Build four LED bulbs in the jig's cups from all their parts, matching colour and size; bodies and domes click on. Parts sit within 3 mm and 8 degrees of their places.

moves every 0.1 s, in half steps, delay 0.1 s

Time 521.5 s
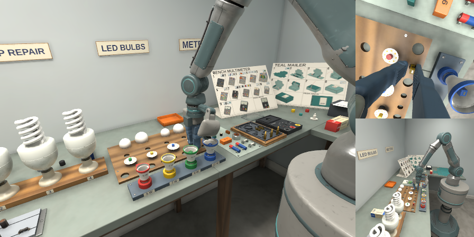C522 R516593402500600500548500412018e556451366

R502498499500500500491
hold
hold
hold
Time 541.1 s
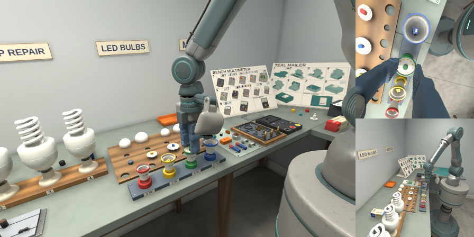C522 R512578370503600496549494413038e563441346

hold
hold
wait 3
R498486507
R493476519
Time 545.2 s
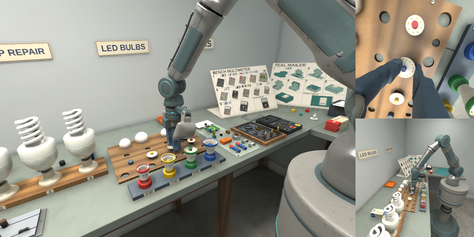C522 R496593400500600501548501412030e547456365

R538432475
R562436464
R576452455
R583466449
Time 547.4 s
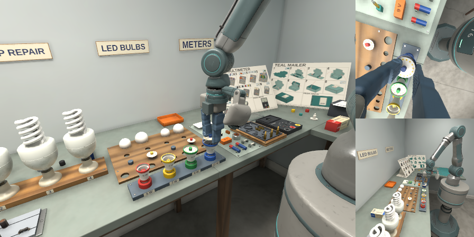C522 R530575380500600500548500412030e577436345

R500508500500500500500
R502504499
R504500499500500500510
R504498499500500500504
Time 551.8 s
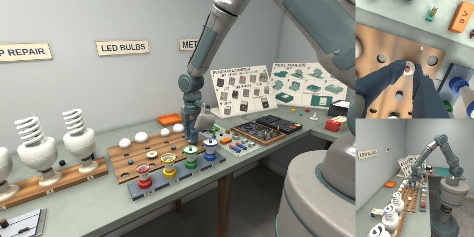C522 R514594413501600497549497413022e555455373

hold
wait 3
R501480496
R495462491
R479446467
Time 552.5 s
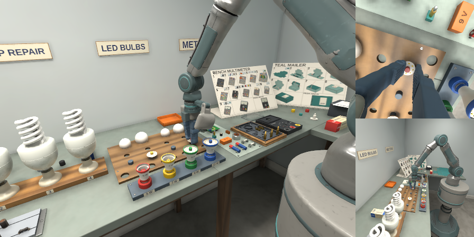C522 R514592413501600497549497413022e556455372

R463444440497500499500
R448454420495500497500
R441468412493500498500
R440478408493500498500
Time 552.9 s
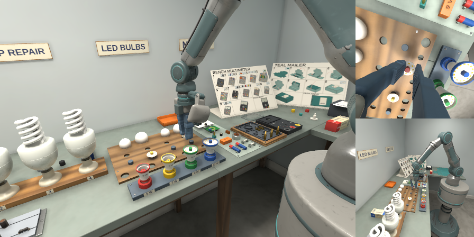C522 R507582401502600496549495413022e557449363

R439482406493500498500
R439482406493500498500
R439482406493500498500
R439482406493500498500
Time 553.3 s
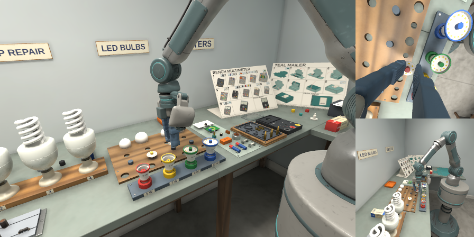C522 R494578381505600492548491413022e551449354

R439482406493500498500
R440484408491500499500
R444486413491500499500
R460494437
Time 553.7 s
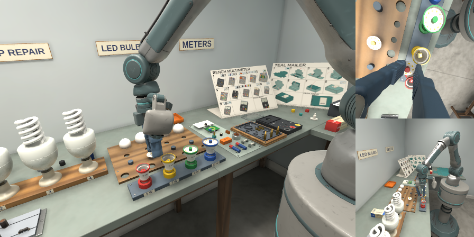C522 R480574361507599487548485414022e545451346

R477504461
R491504484498502501500
R498500494
hold
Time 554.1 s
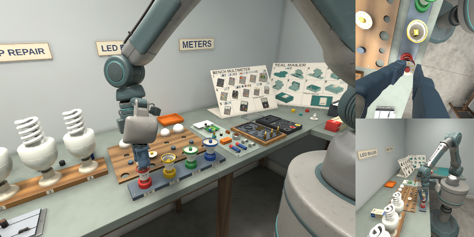C522 R474575351508599485548483414022e541453342

hold
hold
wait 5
R504504499
R504510499
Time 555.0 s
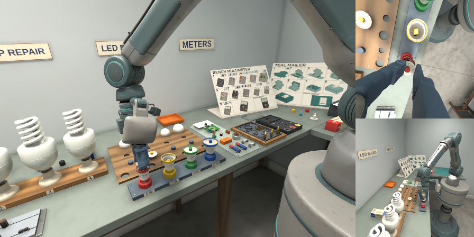C522 R474575351508599485547483414022e541453342

R502510499500498500500
R502508499
R502506499
R504504499
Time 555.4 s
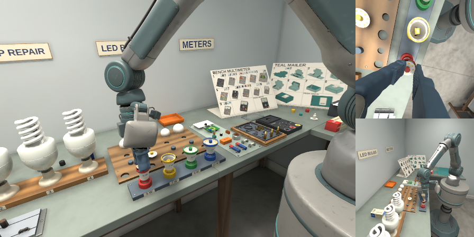C522 R474578351508599485548483414022e540454342

hold
R502498499500500500505
hold
hold
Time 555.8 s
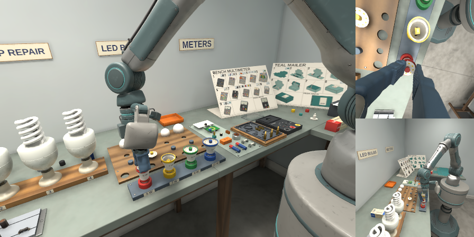C522 R474578351508598485548483414022e539454343

hold
hold
hold
hold
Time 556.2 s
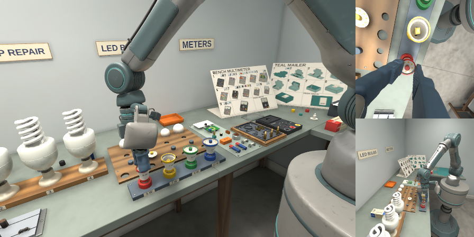C522 R474578351508599485548483414027e539454343

hold
R504484505
R504474520501500502500
R506484553506494505500
R506506586510488505504
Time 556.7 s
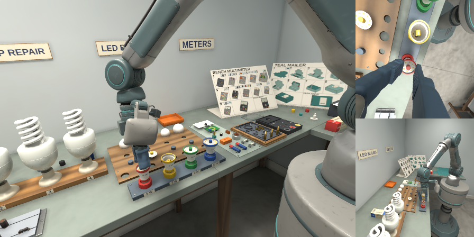C522 R474576353508599485548483414027e541453343

R505522605511486507500
R506530607511484507500
R507534603513484508500
R508536594513486508500
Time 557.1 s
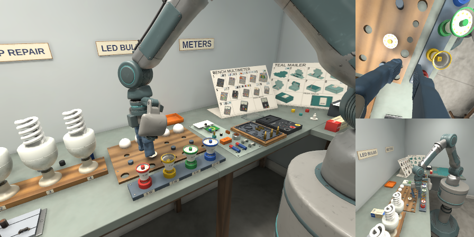C522 R475580374504600492557491419031e540456351

R506532567510492505500
R503526537
R502512514
R503502503
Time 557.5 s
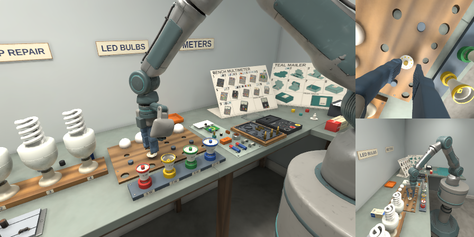C522 R475587389501600498563498422031e538460358

hold
hold
hold
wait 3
R502512499
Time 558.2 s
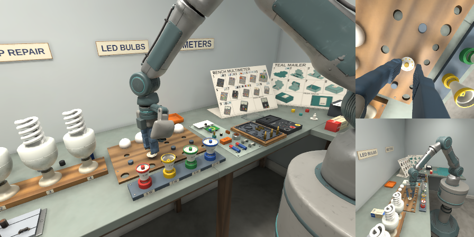C522 R475588389501600499563499422031e538460358

R504524499
R502526499
R503518501
R502508499
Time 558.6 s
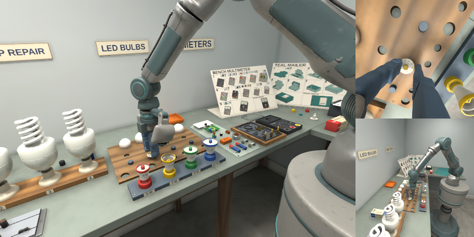C522 R475591389501600499563499422031e536463359

hold
hold
R502498499500498500491
hold
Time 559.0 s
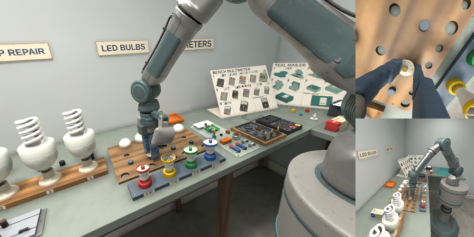C522 R475593389501600499563499422031e536463359

hold
hold
hold
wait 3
R504480499
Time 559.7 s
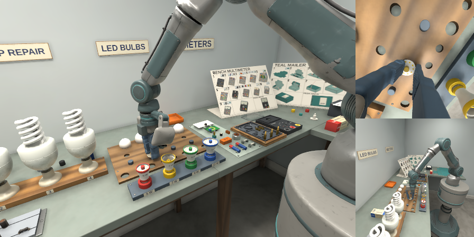C522 R475594389501600499563499423024e536463360

R506462494
R519440473497502499500
R531428451495502497500
R545434429492500494500
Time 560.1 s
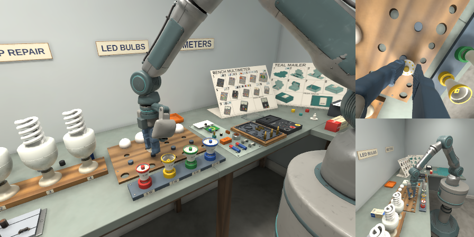C522 R478585386502600498563497422024e539459357

R554450416489498491500
R556462411486500490500
R554470416486500490500
R541484437
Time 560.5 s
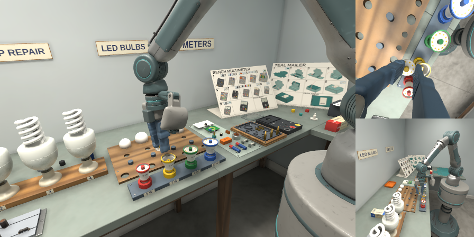C522 R489574368507599490562488423024e549449349

R525498461495500497500
R513502481
R506500494
hold
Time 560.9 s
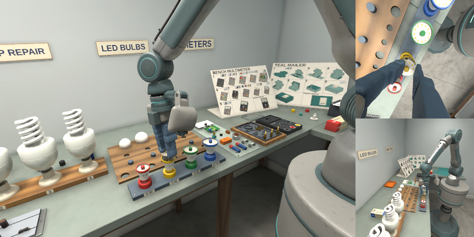C522 R493574361509599487562484423024e552446345

hold
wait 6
R502504499
R502512499
R502512499
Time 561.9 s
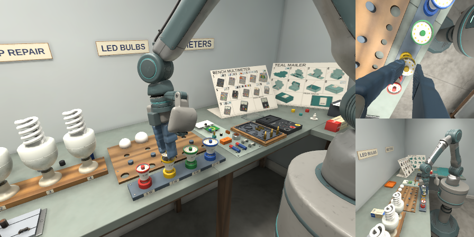C522 R493575361510599487562484423024e552446345

R502508499
R504504499
R504504499
R502502499
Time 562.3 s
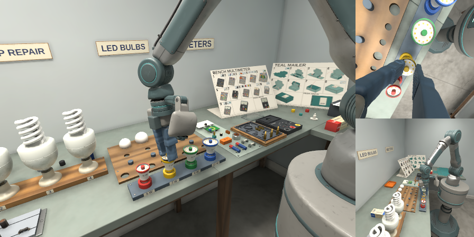C522 R493577361510599487562484423024e550447346

R502500499502500499506
hold
R502496499
hold
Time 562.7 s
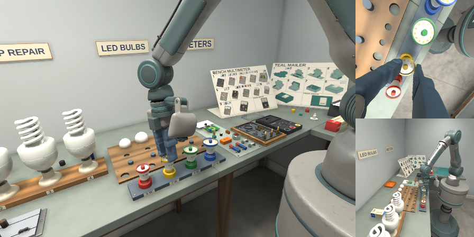C522 R493578361510599488562484423030e550448346

hold
hold
R502486506
R500476519
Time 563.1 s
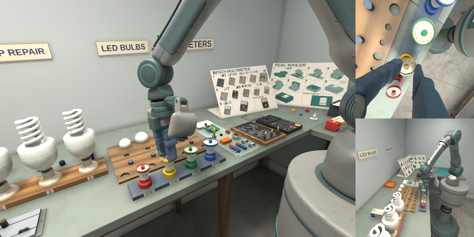C522 R493577361510599488562484423030e550447346

R497480551501504502500
R495494583503506503521
R492504603505508503500
R493508605505508503500
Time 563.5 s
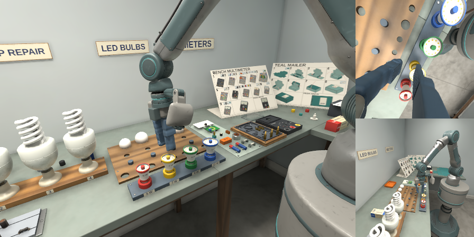C522 R492575375508599489560486421031e551448350

R493510605505508503500
R491510605505508503500
R491510605505506503500
R491510605505506503500
